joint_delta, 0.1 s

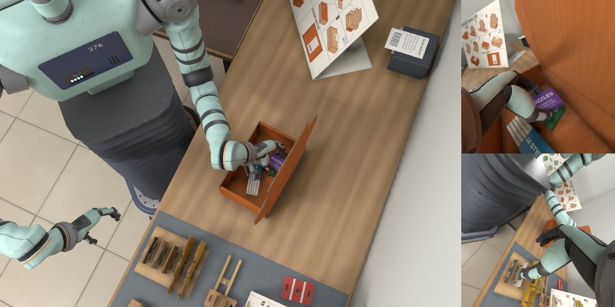R joints 43 53 -33 109 127 -97 -41, 409 -153 197, 17 9 -98, -48 88 0, 63, tips 13 2 105, 17 77 106, 3 77 106. L joints 8 0 -4 103 -2 -130 168, 401 334 41, 40 25 -88, 47 -88 -4, 35, tips 13 -14 104, 17 -61 105, 4 -61 105. Torso joints 265. Base. Camera 746 143 1212, -34 6 -94, 42 90 -9

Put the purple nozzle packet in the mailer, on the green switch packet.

R500500500500500500500501t500500500i500500500m500500500 L496503497491498515503485t501481496i500510498m500507498 B500500500
